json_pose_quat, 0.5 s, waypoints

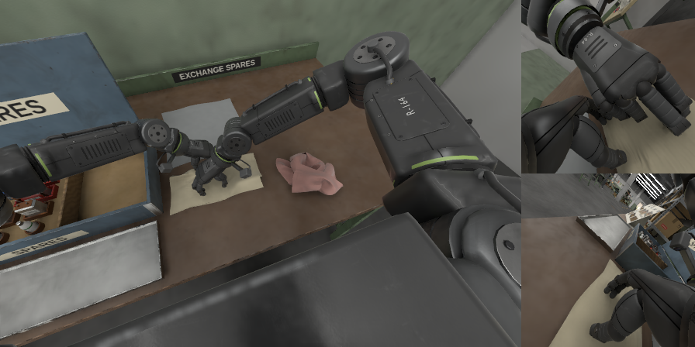R 422 16 18, 0 0 -100, 0 100 0, 50, tips 13 8 104, 20 71 106, 5 71 105, -8 33 56, -18 32 50. L 502 13 18, 0 0 -100, -1 100 0, 50, tips 13 -8 105, 20 -71 105, 5 -71 105, -8 -34 56, -18 -33 50. Base. Head -20 58. Camera 119 -23 539, 49 -18 -85, -34 -94 0
{"right": {"position": [0.422, 0.016, 0.018], "rotation": [0.002, 0.000, -1.000, 0.001], "gripper": 0.050, "thumb": [0.013, 0.008, 0.104], "index": [0.020, 0.071, 0.106], "middle": [0.005, 0.071, 0.105], "ring": [-0.008, 0.033, 0.056], "little": [-0.018, 0.032, 0.050]}, "left": {"position": [0.502, 0.013, 0.018], "rotation": [0.000, -0.003, 1.000, 0.001], "gripper": 0.050, "thumb": [0.013, -0.008, 0.105], "index": [0.020, -0.071, 0.105], "middle": [0.005, -0.071, 0.105], "ring": [-0.008, -0.034, 0.056], "little": [-0.018, -0.033, 0.050]}, "base": [0.000, 0.000, 0.000], "head": [-0.346, 1.013]}

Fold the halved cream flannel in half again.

{"right": {"position": [0.422, 0.015, 0.012], "thumb": [0.013, 0.009, 0.104], "ring": [-0.008, 0.034, 0.056], "little": [-0.017, 0.032, 0.050]}, "left": {"position": [0.501, 0.013, 0.011], "little": [-0.017, -0.033, 0.049]}}
